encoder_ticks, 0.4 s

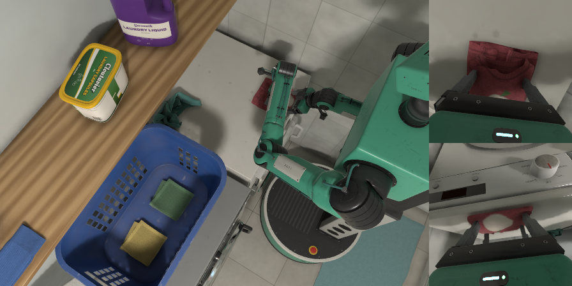R joints -32 2 -7 127 -9 -54 10, 382 -221 25, 66 -2 -75, 2 100 0, 98. L joints 42 -14 -77 68 31 -90 -106, 466 -222 29, 12 -1 -99, -1 -100 1, 105. Torso joints 808. Base. Camera 293 577 1403, 19 -31 -93, -87 -49 -2
1683,2072,1966,3494,1944,1435,2163,98,2530,1890,1177,2824,2404,1026,847,105,808,0,0,2048

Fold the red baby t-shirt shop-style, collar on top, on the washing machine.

1684,2071,1966,3491,1942,1433,2163,98,2533,1890,1179,2827,2406,1022,847,105,808,0,0,2048
